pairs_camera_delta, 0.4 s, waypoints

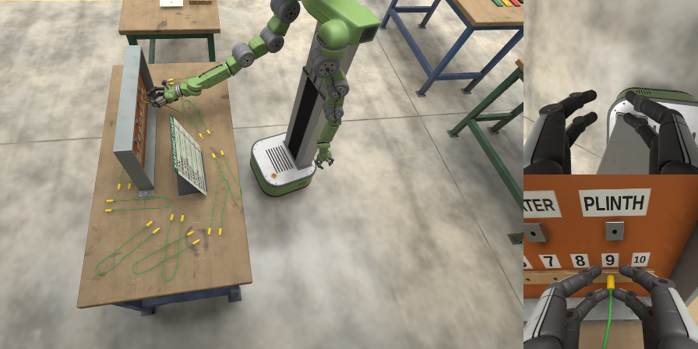R -599 -404 1517, -97 23 12, -15 -87 47, 24, tips 18 -20 146, 18 20 147, -18 9 144, -18 -10 144. L 436 -72 1951, 22 48 85, -90 43 -1, 40, tips 18 28 147, 18 -28 147, -18 -28 147, -18 28 147. Base. Camera 2112, 8 -49 -87

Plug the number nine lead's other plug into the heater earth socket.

R: position x=+58 y=-13 z=-4 rotation rx=+0.0 ry=+0.1 rz=-0.1 grip=+10 thumb thumb_x=+0 thumb_y=-5 thumb_z=+0 index index_x=+0 index_y=+5 index_z=+0 middle middle_x=+0 middle_y=+16 middle_z=+3 ring ring_x=+0 ring_y=-15 ring_z=+3 | L: position x=+0 y=+0 z=+0 grip=+1 thumb thumb_x=+0 thumb_y=+0 thumb_z=+0 index index_x=+0 index_y=+0 index_z=+0 middle middle_x=+0 middle_y=+0 middle_z=+0 ring ring_x=+0 ring_y=+0 ring_z=+0 | base forward=+0 left=+0 turn_left=+0.0
